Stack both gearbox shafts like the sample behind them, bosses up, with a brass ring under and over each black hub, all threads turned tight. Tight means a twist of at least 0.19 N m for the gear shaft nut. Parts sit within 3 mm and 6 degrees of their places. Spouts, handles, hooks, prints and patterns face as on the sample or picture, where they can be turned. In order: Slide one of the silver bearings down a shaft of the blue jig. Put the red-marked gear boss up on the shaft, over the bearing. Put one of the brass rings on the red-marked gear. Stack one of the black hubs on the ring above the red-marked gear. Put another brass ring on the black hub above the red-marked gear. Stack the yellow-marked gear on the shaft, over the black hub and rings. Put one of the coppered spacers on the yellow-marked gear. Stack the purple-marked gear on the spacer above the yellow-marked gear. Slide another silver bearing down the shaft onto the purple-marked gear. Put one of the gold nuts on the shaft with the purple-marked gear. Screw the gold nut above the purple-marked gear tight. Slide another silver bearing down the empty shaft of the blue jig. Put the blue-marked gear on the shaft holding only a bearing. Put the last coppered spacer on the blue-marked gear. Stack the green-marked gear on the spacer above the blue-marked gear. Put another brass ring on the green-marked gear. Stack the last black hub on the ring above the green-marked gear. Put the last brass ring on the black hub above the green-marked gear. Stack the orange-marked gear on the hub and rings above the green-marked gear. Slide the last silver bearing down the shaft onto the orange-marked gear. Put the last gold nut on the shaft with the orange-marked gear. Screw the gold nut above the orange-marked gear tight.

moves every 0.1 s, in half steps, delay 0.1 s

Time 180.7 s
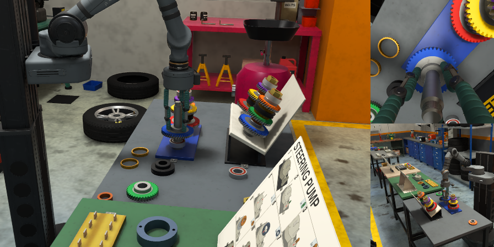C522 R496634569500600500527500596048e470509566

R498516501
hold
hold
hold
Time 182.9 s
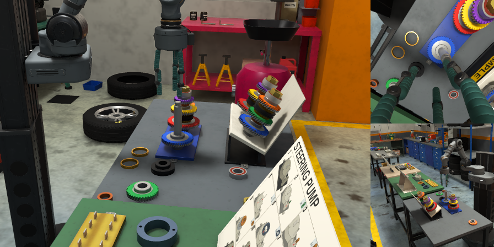C522 R488596556501600500527500596061e442484557

R452532420500500503495
R452546420
R452550420
R452552423e489524451
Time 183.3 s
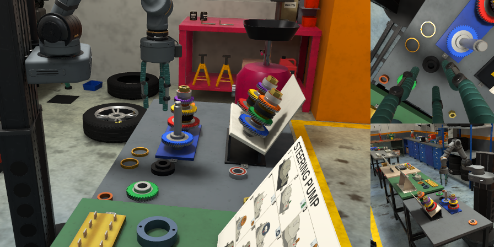C522 R479603541499600500527500596056e440486550

R453552424
R453552424
R453554421
R453554421
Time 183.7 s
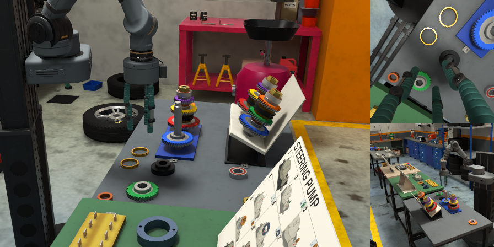C522 R467616523499600500527500596056e438493535

R453554421e500532436
R455552423e502530435
R455552423e495538433
R455554423e489540433
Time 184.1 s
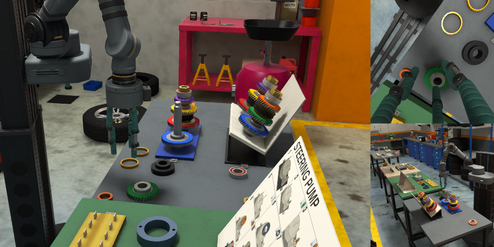C522 R459626508499600501527499596056e438499525

R452554423e488544431
R460550432e486542441
R467546444e487540451
R477532461e494526466
